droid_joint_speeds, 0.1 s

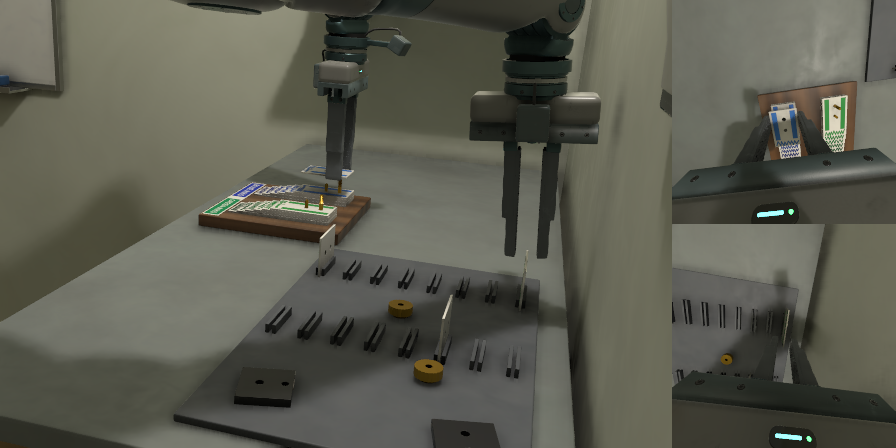R joints 90 42 -96 59 -91 82 -38, 763 -456 84, 7 -5 -100, 81 -58 8, 22. L joints 94 3 -105 67 -80 78 -152, 687 -51 75, 0 0 -100, -57 -82 0, 50. Torso joints 782. Base. Camera 291 -1109 338, 33 89 -30, 94 -33 6

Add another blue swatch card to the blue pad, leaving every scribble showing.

[-0.10, -0.02, -0.01, -0.02, -0.02, -0.10, 0.00, 0.83, -0.02, 0.00, -0.01, -0.01, -0.01, -0.02, -0.01, 0.66, 0.000, 0.000, 0.000, 0.00]
